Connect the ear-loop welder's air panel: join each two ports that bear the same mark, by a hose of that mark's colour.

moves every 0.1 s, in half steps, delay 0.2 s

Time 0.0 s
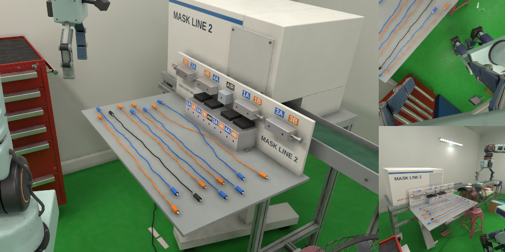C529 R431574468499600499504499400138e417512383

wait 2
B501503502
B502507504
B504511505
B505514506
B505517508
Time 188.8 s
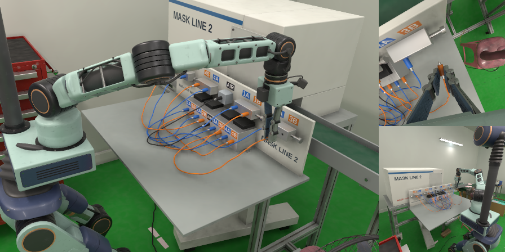C529 R569630491507600504543500410012e483565458

R506502512500490500500
R503502505500496500500
hold
hold
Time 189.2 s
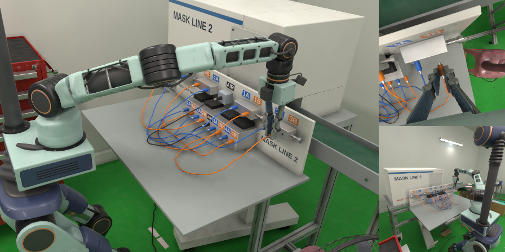C529 R572631496507600505554500416012e485567460

hold
hold
R512500501
R524502501
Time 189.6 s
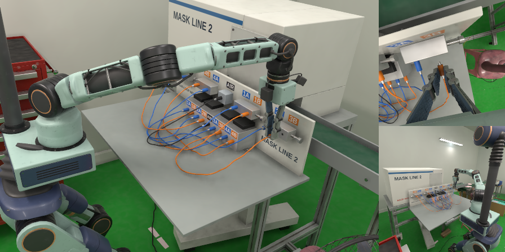C529 R572631496507600505554500416012e485567460

R524504503
R519500508
R520498513501500496500
R527496516503500495500
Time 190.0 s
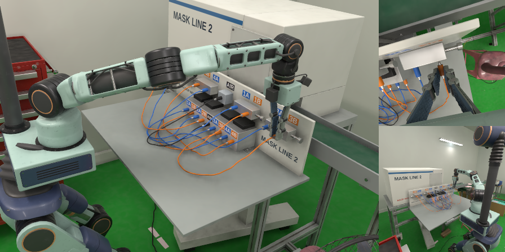C529 R576632497507600505554500416012e488570466

R534494522504500493500
R539494525504500491500
R538494523
R531494519
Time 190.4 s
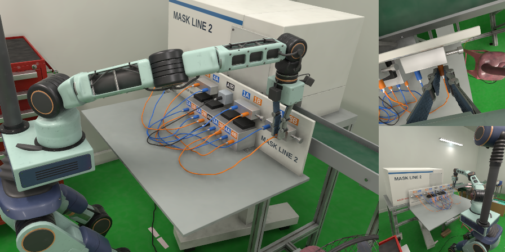C529 R578632498506600505554501416012e490572470

R520494513
R509496506502500492500
R500498500501500496500
R493500496500500498500
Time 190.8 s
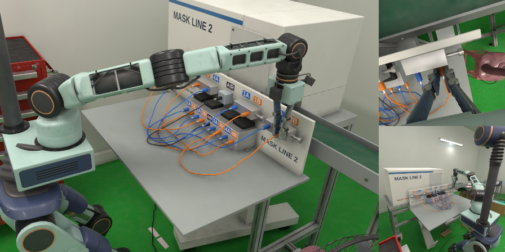C529 R579632498506600504554500416012e491572471

R491500496500500500500
hold
hold
R491500496500500502518
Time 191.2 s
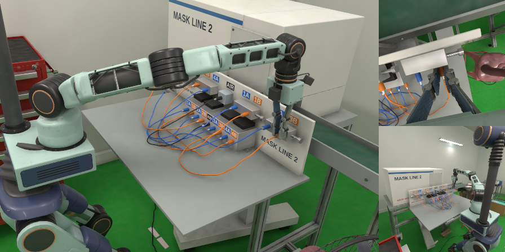C529 R578632498508600504554499416012e490571468

hold
hold
hold
R498488498
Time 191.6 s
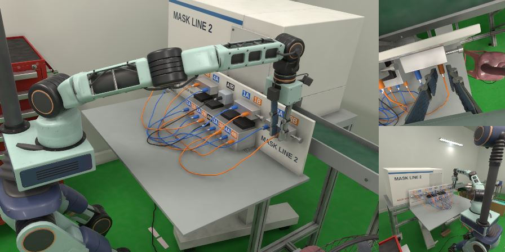C529 R577632497507600504554500416031e489571467

R497466497
R484448490500498500513
R462438477
R445440463502500498531
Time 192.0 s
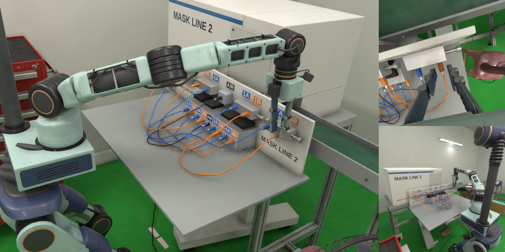C529 R576627497507600504554500416030e489569468

R432452456502500500500
R425458452500500500529
R423460452
R424460454502500502533
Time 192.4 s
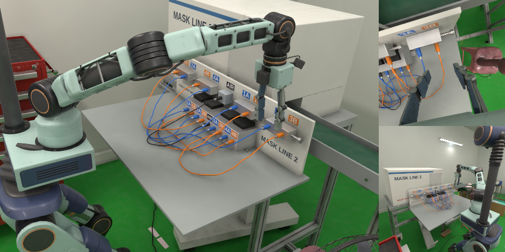C529 R564615489508600504554499416065e479559456

R428464455
R439470462500498502516
R453476471
R473486484
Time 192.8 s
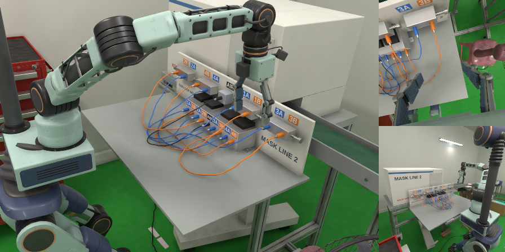C529 R546606478509600504555499416107e460547441

hold
hold
hold
hold
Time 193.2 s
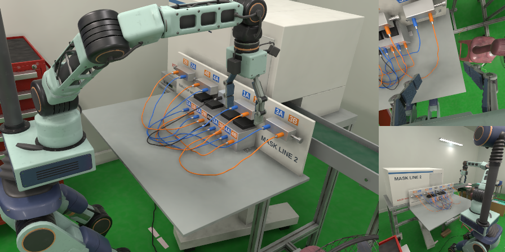C529 R543604476508600504555499416110e457545439

hold
hold
hold
hold
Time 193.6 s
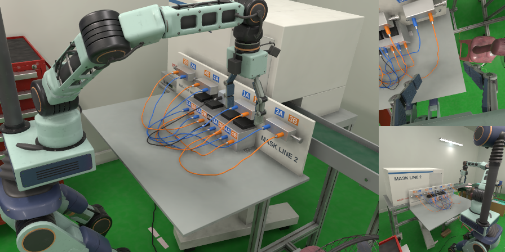C529 R543604476508600504555500416110e457546439

hold
hold
hold
hold
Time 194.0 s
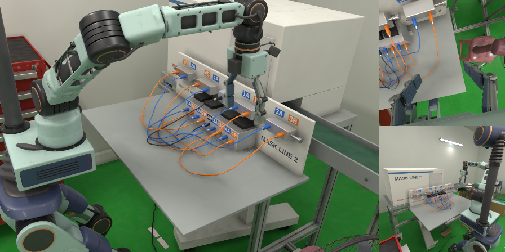C529 R543604476508600504555500416110e457546439

done
